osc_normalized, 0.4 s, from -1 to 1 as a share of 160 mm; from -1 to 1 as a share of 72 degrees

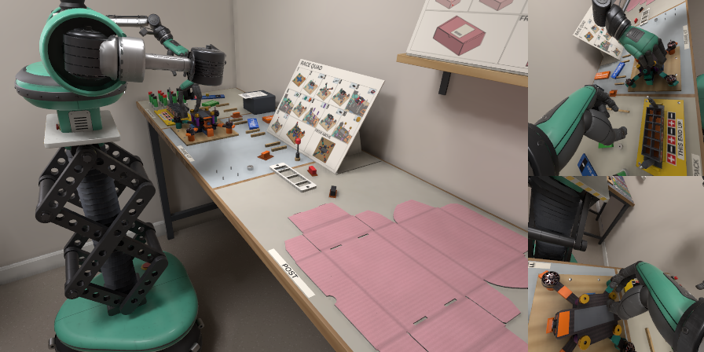R 358 135 94, 0 1 -100, -85 52 0, 22, tips 15 28 124, 24 66 126, 6 65 125, -10 40 66, -21 39 59. L 384 354 185, 0 0 -100, -64 77 0, 21, tips 15 -22 125, 16 -72 125, 6 -44 75, -10 -40 66, -21 -39 60. Base. Camera 2 -1163 494, 40 79 -47, 89 -46 -1

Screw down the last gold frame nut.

[-0.005, 0.005, 0.001, -0.001, 0.004, 0.360, 0.55, 0.000, 0.000, 0.000, 0.000, 0.000, 0.000, 0.000, 0.000, 0.000, 0.000, 0.000, 0.000, 0.000, 0.000, 0.000, 0.000, 0.000, 0.000, 0.000, 0.000, 0.000, 0.57, 0.000, 0.000, 0.000, 0.000, 0.000, 0.000, 0.000, 0.000, 0.000, 0.000, 0.000, 0.000, 0.000, 0.000, 0.000, 0.000, 0.000, 0.000]
